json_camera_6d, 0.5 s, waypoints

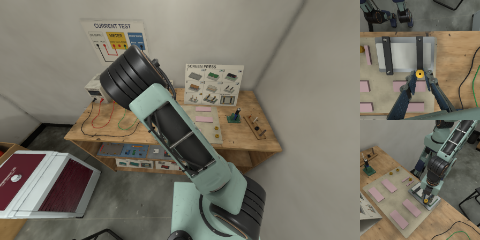R -99 0 787, 0 62 78, -98 15 -12, 24. Base. Camera 690, 0 -63 -78
{"arm": {"position": [-0.099, 0.000, 0.787], "rotation": [0.191, 0.769, -0.610, -0.982, 0.150, -0.118], "gripper": 0.024}, "base": [0.000, 0.000, 0.000]}

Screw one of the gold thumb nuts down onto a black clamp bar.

{"arm": {"position": [-0.101, 0.002, 0.786], "rotation": [0.896, 0.350, -0.274, -0.445, 0.699, -0.560], "gripper": 0.039}, "base": [0.000, 0.000, 0.000]}
